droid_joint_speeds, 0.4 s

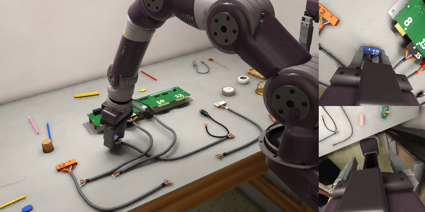R joints -18 -3 13 118 0 52 18, 336 -97 273, 0 0 -100, 0 -100 0, 94. L joints 29 51 13 84 -12 16 25, 504 453 35, 21 18 -96, 68 -73 1, 47. Torso joints 754. Base. Camera -337 560 585, 84 -25 -48, -32 -94 -7

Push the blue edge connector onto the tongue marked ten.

[0.00, 0.00, 0.00, 0.00, 0.00, 0.00, 0.00, 0.00, -0.13, -0.28, -0.07, 0.16, 0.23, 0.16, -0.40, 0.61, 0.000, 0.000, 0.000, 0.000]
